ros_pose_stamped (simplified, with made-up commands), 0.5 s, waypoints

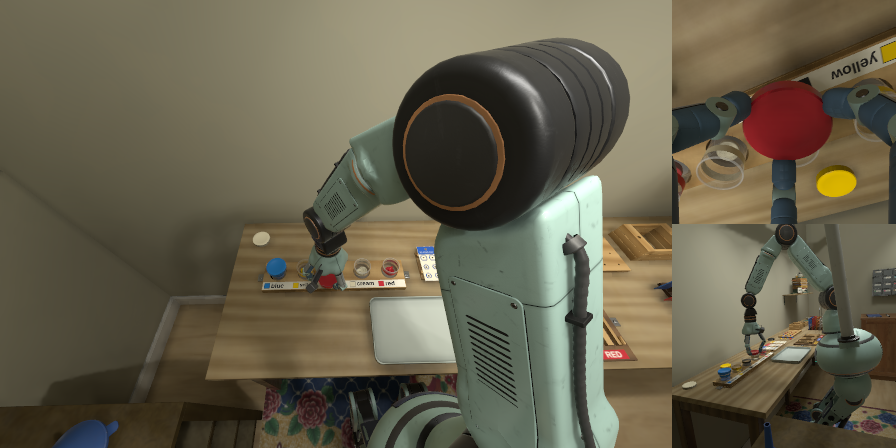R 356 184 104, 0 1 -100, 86 51 1, 51, tips 0 -31 145, 31 18 146, -30 17 146. Base. Camera 47 201 734, 61 -7 -79, -12 -99 0
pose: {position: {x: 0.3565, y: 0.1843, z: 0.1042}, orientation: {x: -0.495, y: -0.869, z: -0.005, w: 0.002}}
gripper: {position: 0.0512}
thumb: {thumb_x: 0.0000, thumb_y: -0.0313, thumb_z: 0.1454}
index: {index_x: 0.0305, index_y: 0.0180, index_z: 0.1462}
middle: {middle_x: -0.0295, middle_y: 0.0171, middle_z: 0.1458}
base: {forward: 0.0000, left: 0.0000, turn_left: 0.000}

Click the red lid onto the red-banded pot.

pose: {position: {x: 0.3983, y: 0.0219, z: 0.1042}, orientation: {x: -0.499, y: -0.867, z: -0.001, w: 0.000}}
gripper: {position: 0.0366}
thumb: {thumb_x: 0.0000, thumb_y: -0.0019, thumb_z: 0.1312}
index: {index_x: -0.0079, index_y: -0.0050, index_z: 0.1224}
middle: {middle_x: 0.0082, middle_y: -0.0035, middle_z: 0.1238}
base: {forward: -0.0002, left: -0.0001, turn_left: 0.000}
